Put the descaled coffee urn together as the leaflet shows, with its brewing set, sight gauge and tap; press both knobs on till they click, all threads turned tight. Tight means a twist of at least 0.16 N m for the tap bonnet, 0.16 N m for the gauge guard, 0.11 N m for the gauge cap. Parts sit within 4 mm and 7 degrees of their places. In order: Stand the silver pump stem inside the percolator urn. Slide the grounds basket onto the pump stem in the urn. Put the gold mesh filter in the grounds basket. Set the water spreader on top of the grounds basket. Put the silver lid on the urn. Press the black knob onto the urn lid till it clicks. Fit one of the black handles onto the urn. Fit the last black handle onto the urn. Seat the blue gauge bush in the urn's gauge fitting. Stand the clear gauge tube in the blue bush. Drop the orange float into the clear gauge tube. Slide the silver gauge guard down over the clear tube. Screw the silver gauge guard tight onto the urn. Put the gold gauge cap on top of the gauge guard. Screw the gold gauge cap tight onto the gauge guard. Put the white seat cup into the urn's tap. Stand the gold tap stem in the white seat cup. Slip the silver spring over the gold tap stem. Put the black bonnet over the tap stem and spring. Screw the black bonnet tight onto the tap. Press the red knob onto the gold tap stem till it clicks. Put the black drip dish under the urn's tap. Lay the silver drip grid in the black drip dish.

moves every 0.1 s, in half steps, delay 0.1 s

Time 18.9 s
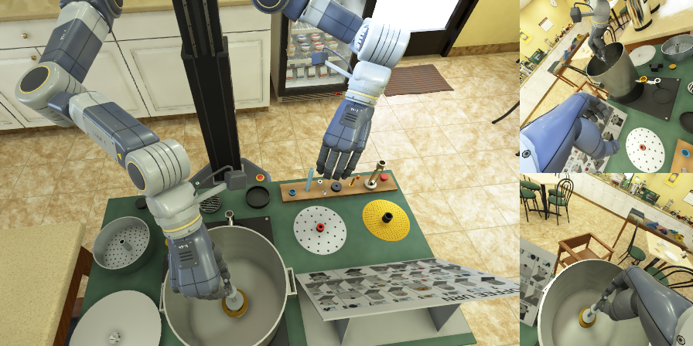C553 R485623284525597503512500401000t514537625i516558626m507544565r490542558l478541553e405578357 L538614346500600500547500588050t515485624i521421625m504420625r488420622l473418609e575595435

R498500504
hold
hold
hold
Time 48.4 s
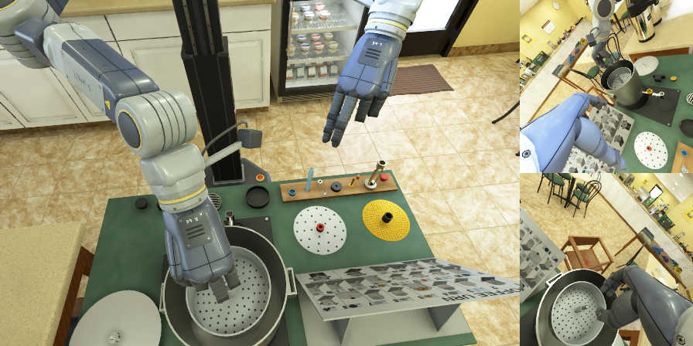C553 R486601285499600500537500407028t515525624i523568626m506568626r490540566l479539560e413545357 L538581346500600500547500588096t515512623i524394624m506394626r490460567l479461560e575563434

R496466504e506464501 L496466502e498464498
R496476504e506472503 L498476504e496472502
Re504486502
hold
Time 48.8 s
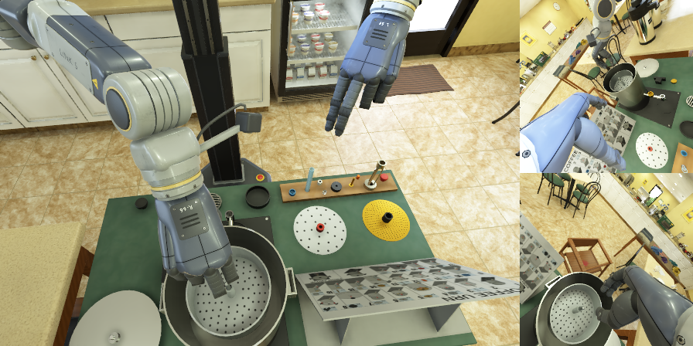C553 R486596285499600500537500407028t515525624i523568626m506568626r490540566l479539560e413539358 L538576346500600500547500588096t515512623i524394624m506394626r490460567l479461560e575557434

hold
hold
R498496502
L496498504t500496501i500504501m500504500
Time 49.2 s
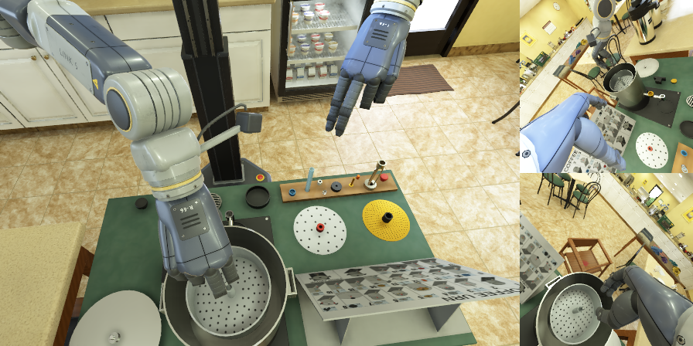C553 R486597285499600500537500407028t515525624i523568626m506568626r490540566l479539560e413538358 L538577346500600500547500588096t515512623i524394624m506394626r490460567l479461560e575557435

R493496507 L496502504t500489501i500512501m500512500
R487494511 L497510506500498500500t500489501i500512501e490520499
R476490516500496498500 L499522510500496500500t500488500i500508499m500511500e479538504
R467486525500494498500 L499534514500494500500t500489500i500508499m500512500e478542516
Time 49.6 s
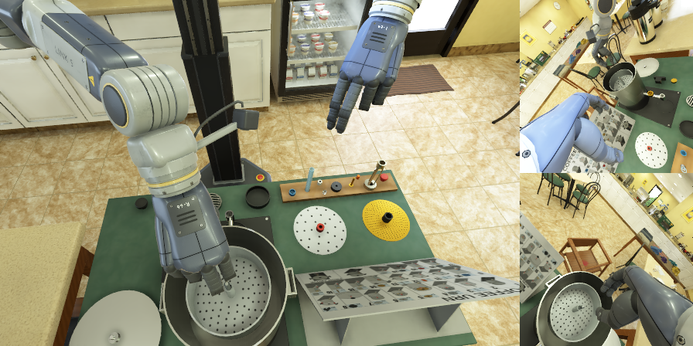C553 R484596286500600500538500407028t515525624i523568626m506568626r490540566l479539560e409538357 L538579347500600500546500589077t515499624i524408626m506406626r490460567l479461560e572562435

R452484535500494500500 L500550520500490500500t500488500i500510500m500512500
R441478542500492500500 L503566524500486498500t500487500i500512500m500512500
R430472549500490500500 L505578529498484498500t500489500i500512500m500512500
R422470556502488500500 L505590533498482500500t500498500i500501500m500502500l500500499
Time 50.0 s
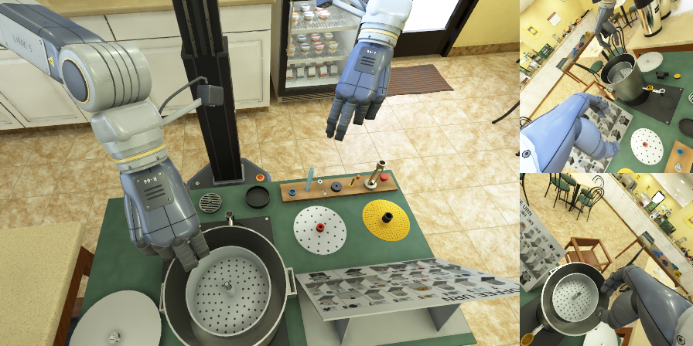C553 R474592293500600499542499409028t515525624i523569626m506568626r490540566l479539560e396539357 L539591350500600500538500592051t515486624i524420626m506420626r490460567l479461560e568569442

R415470559502488500500e401494524 L504596535500480500500t501485498i499507499m500508498r500499498l500500498e449548563
R415468561502486500500e402490532 L504598535500480500500t500497500i500504500m500503500r500499500l500500499e445544561
R413468561502486500500e403490540 L504596535500482500500t500501500i500501500m500501500
R413468561502486500500 L503592532500482500500t501489498i500507499m500507499r500500499l500500499
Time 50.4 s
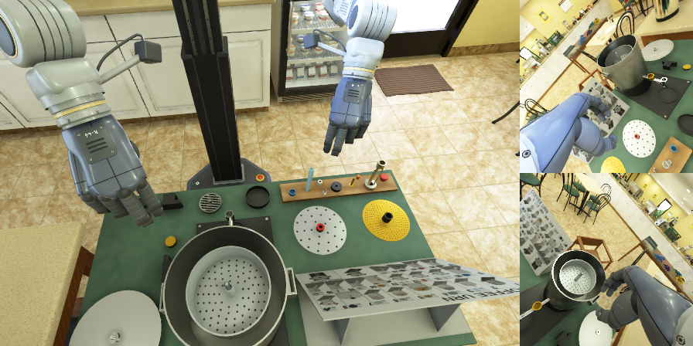C553 R456585306500600499551499414028t515525624i523569626m506568626r490540566l479539560e374538362 L541613358500600500524500597035t515477624i523427625m506427625r490459566l479461559e556580456

R413468561502488500500 L503582528500484498500t500501500i500501500m501500500r500501500l500500501
R415468561502488500500 L503570524500486498500m500499500
R417470560502486500500e425494564 L504554521500488500500r500500501
R422470556502486500500e435494565 L502538516500492500500
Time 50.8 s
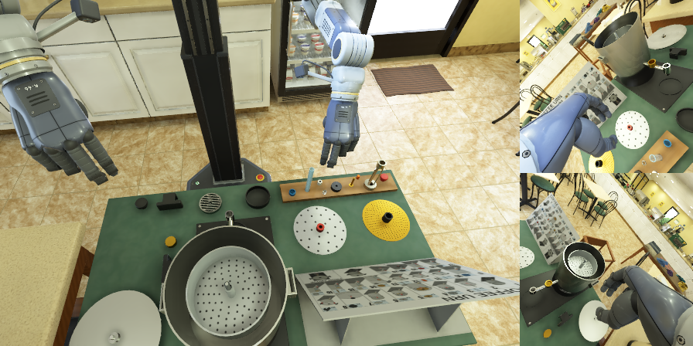C553 R437579319500600499559499419028t515525624i523569626m506568626r490540566l479539560e354537375 L541630363500600500513500599035t515478624i524428625m506427625r490460566l478461560e544586465

R432472549502490500500e443492562 L503524510500496500500
R441478542500490500500 L501514506500498500500
R454482533500492500500
R467486525502494500500
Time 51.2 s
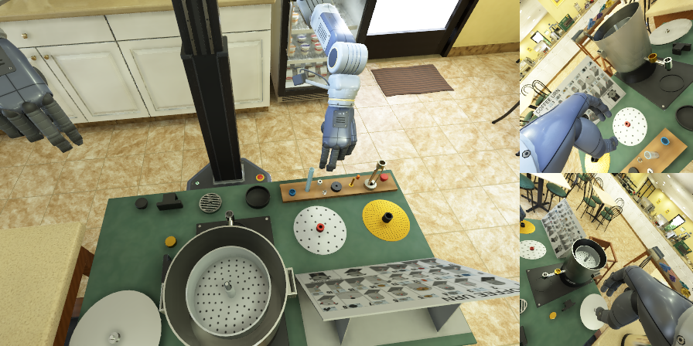C553 R422573329501600499565499424028t515525624i523569626m506568626r490540566l479539560e339536391 L542635365500600500510500600037t515479624i524427625m506426625r490460566l478461560e540587468

R480492516 L500500502
R489494509
R495496506
hold
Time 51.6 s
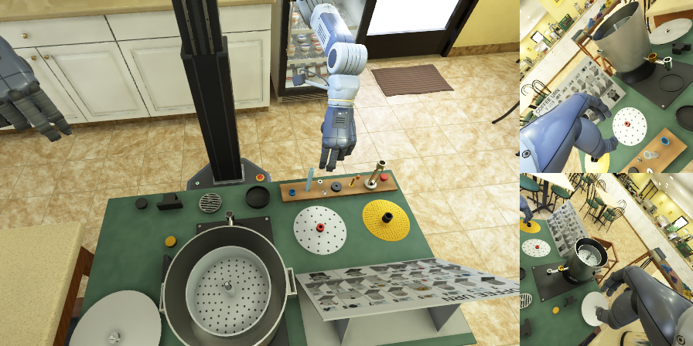C553 R419572332500600500566500425028t515525624i523569626m506568626r490540566l479539560e338536394 L542635365500600500510500600037t515479624i524427625m506426625r490460566l478461560e540587468

hold
hold
hold
hold
R502500502
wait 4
L498502504500498500500
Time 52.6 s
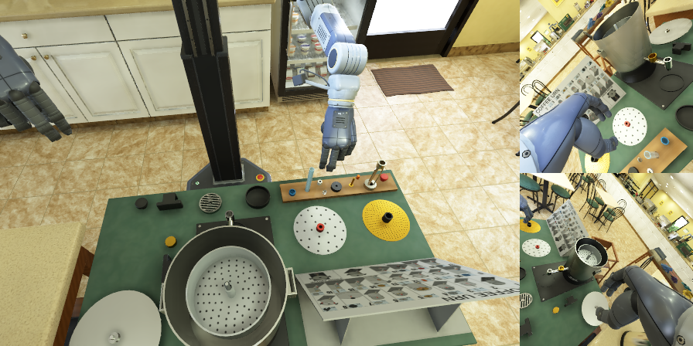C553 R419572332500600500566500425028t515525624i523569626m506568626r490540566l479539560e338536394 L542635365500600500510500600037t515479624i524427625m506426625r490460566l478461560e540587468

L495508508502498502500
L493514511504496504500
L490522515503496506500e481506504
L486526517503494508500e473510505
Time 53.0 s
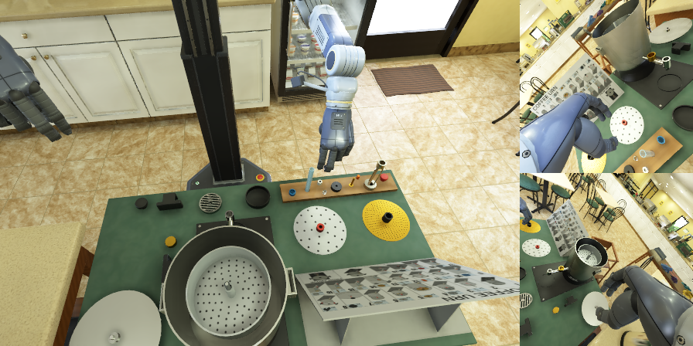C553 R419572332500600500566500425028t515525624i523569626m506568626r490540566l479539560e338536394 L540639367497600502507498600037t515479624i524427625m506426625r490460566l478461560e538588469

L482530518505492511500e469512505
L478534520507492511500e465514504
L474536519507492513500e462514502
L468536515504492515500e458514500
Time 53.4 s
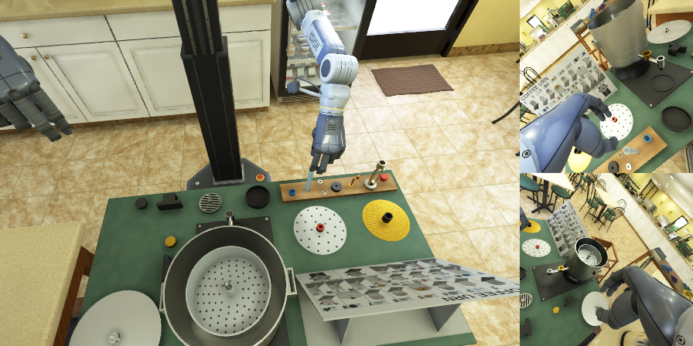C553 R419572332500600500566500425028t515525624i523569626m506568626r490540566l479539560e338536394 L536645370490599505502495600037t515479624i524427625m506426625r490460566l478461560e533590470

L463536510504492517500e454516495
L459534506504490517500e451518491
L458532500502490516500e449518487
L457528491500492516500e450516481
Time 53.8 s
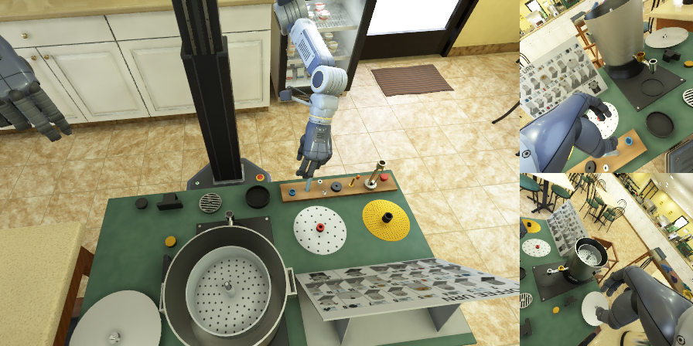C553 R419572332500600500566500425028t515525624i523569626m506568626r490540566l479539560e338536394 L526654372476597507495492600038t515479624i524427625m506426625r490460566l478461560e520594469

L456522481500492516500e451516473
L459516471498490516500e451516467
L466510462497492514500e456516461
L475504453495492512500e463514454
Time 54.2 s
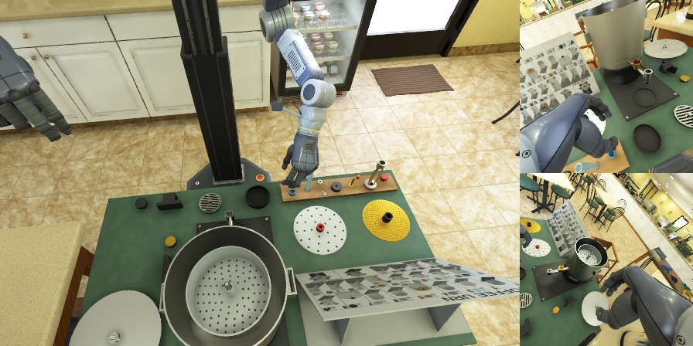C553 R419572332500600500566500425028t515525624i523569626m506568626r490540566l479539560e338536394 L516658365464593504490492599038t515479624i524427625m506426625r490460566l478461560e510597462

L484498446493492509500e469512450
L496492441491494507500e477510447
L509486439491494505500e488508444
L521482436492494503500
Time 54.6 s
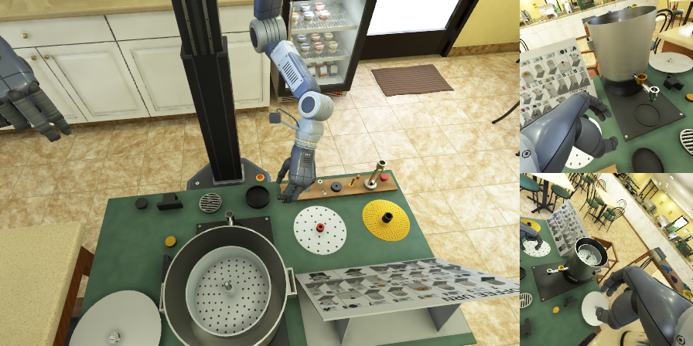C553 R419572332500600500566500425028t515525624i523569626m506568626r490540566l479539560e338536394 L515656352459591497485497599038t515479624i524427625m506426625r490460566l478461560e505600450

L537480438490494499500
L551478441490492495500e514502447
L564478448493492493500e527500451
L583476455495492489500e537498452
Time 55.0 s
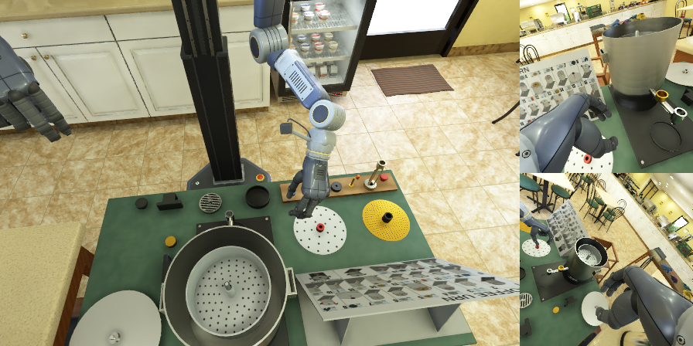C553 R419572331500600500566500425028t515525624i523569626m506568626r490540566l479539560e338536394 L525652338461592489480503598038t515479624i524427625m506426625r490460566l478461560e508600439

L590478463495494487500e541494458
L595482476497494486500e544492466
L602482487500492484500e547492473
L607484499502492484500e550490481
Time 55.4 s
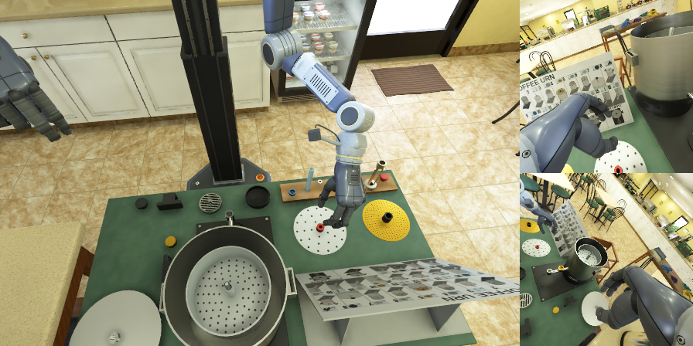C553 R419572331500600500566500425028t515525624i523569626m506568626r490540566l479539560e338536394 L543649332470594486477507597038t515479624i524427625m506426625r490460566l478461560e515599432

L606488509504492484500e552488487
L605490519506492483500e551488493
L604492527506492483500e548488499
L599494535508492485500e546486503
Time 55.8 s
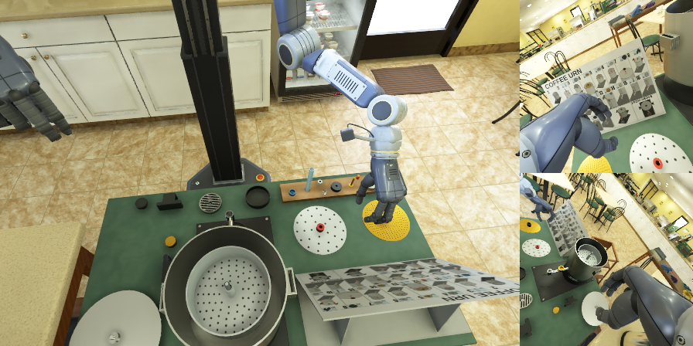C553 R419572332500600500566500425028t515525624i523569626m506568626r490540566l479539560e338536394 L567646334483598488472507596038t515479624i524427625m506426625r490460566l478461560e526597429

L590496540509492487500e544486507
L582498541509492487500e539486510
L574498542507494489500e535488512
L564498541507494491500e531488511
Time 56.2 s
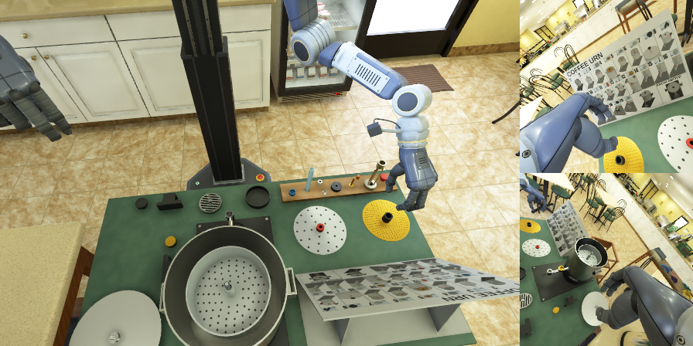C553 R419572332500600500566500425028t515525624i523569626m506568626r490540566l479539560e338536394 L587646342493600494467504594038t515479624i524427625m506426625r490460566l478461560e535594431

L554498538507496493500e525490511
L545498535507496493500e519492508
L531498527505496494500e515494508
L520498518504498496500
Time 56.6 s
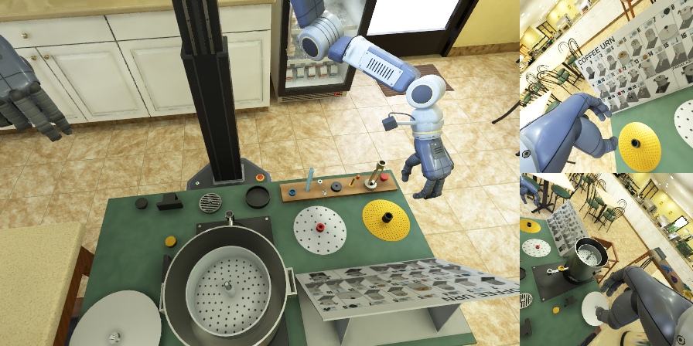C553 R419572332500600500566500425028t515525624i523569626m506568626r490540566l479539560e338536394 L599646351499600499463501593038t515479624i524427625m506426625r490460566l478461560e541592434

L511498511
hold
hold
hold
R500504502 L498504502
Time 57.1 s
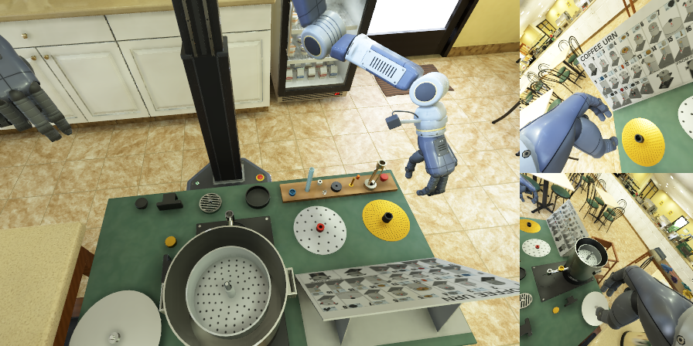C553 R419572332500600500566500425028t515525624i523569626m506568626r490540566l479539560e338536394 L601646352500600500463500593038t515479624i524427625m506426625r490460566l478461560e542591434

R500514502e500514498 L498514502e500514500
R500526502e500528498 L500526502e502530500
R500538502e500538498 L500538502e502540500
R500548502e500546500 L500546500e500542498
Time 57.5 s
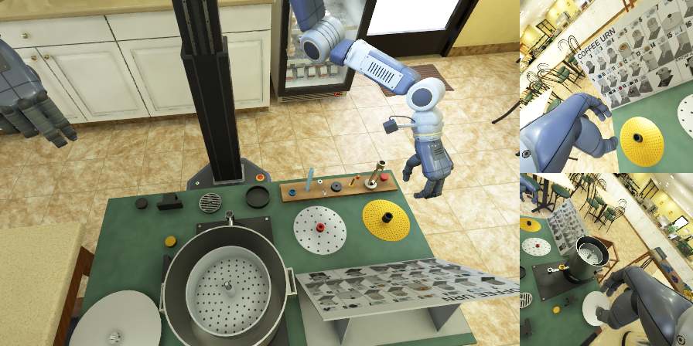C553 R419578332500600500566500425028t515525624i523569626m506568626r490540566l479539560e338542394 L601652352500600500463500593038t515479624i524427625m506426625r490460566l478461560e542597435

R498554502e500552502 L500554502e500542498
R498546504e500548500 L500546502e500542498
R500540504e500542498 L500538502e500542500
R500542504e500542498 L498540502e500542500
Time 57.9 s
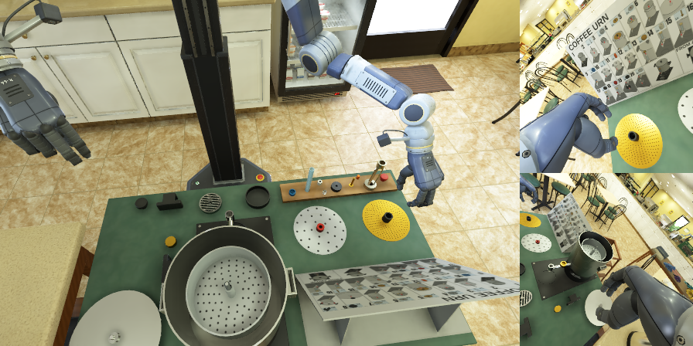C553 R419588331500600500566500425028t515525624i523569626m506568626r490540566l479539560e338550395 L601662352500600500463500593038t515479624i524427625m506426625r490460566l478461560e542604434

R500542502e500542498 L498542502e500542500
R500538502e500542498 L500540502e500542498
R500538502e500542498 L500540502e500542498
R500542502e500542498 L500542502e500542500
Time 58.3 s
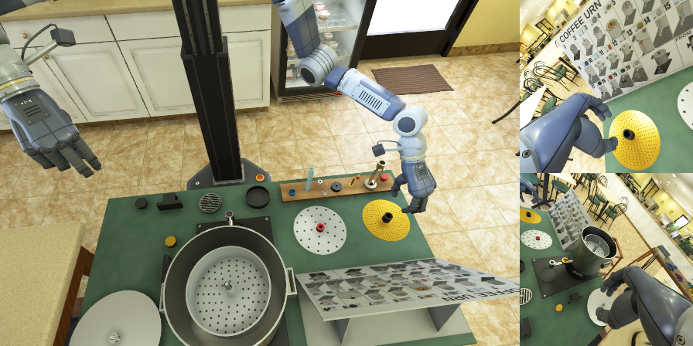C553 R419598332500600500566500425028t515525624i523569626m506568626r490540566l479539560e338561394 L601672352500600500463500593038t515479624i524427625m506426625r490460566l478461560e542616434

R498542502e500542498 L498540502e500542500
R498540504e500542500 L500538502e500542500
R500534504e500538498 L500532502e502542500
R500522502e500530496 L500522502e502534500
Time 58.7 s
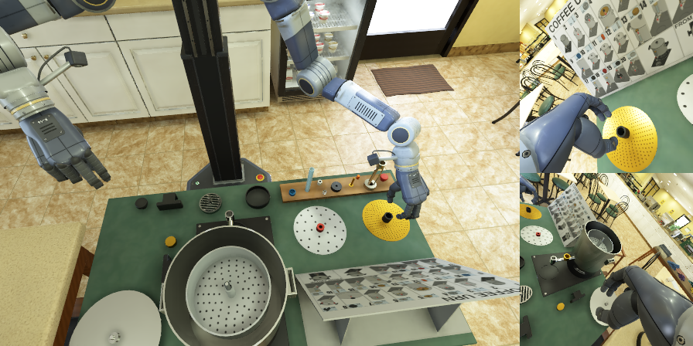C553 R419607332500600500566500425028t515525624i523569626m506568626r490540566l479539560e338570394 L601681352500600500463500593038t515479624i524427625m506426625r490460566l478461560e542625434

R500508502 Le502516500
L500502502
hold
hold
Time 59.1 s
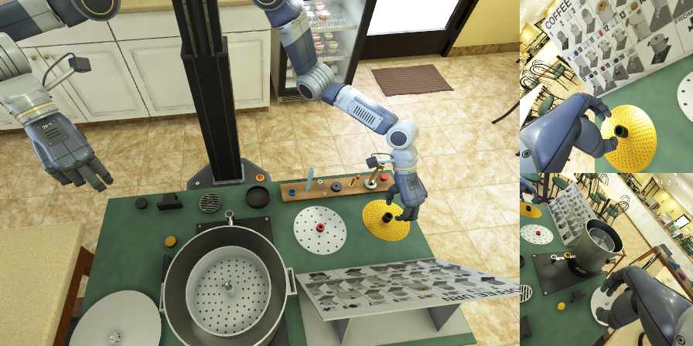C553 R419608332500600500566500425028t515525624i523569626m506568626r490540566l479539560e338572394 L601682352500600500463500593038t515479624i524427625m506426625r490460566l478461560e542627435

hold
hold
L498504500
L498506502
L500508502
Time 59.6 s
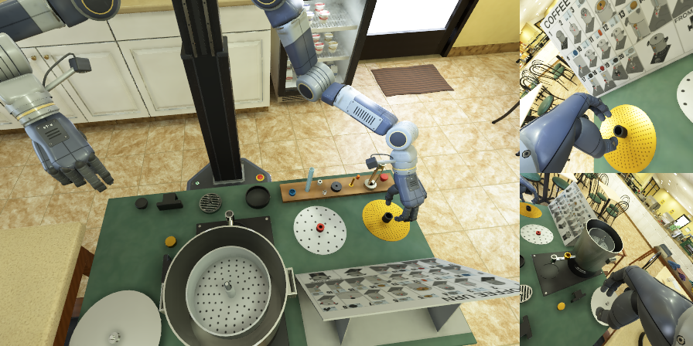C553 R419608332500600500566500425028t515525624i523569626m506568626r490540566l479539560e338572394 L601683352500600500463500593038t515479624i524427625m506426625r490460566l478461560e542628434

L500508502498498500500
L500506500
L498506502
L500504502
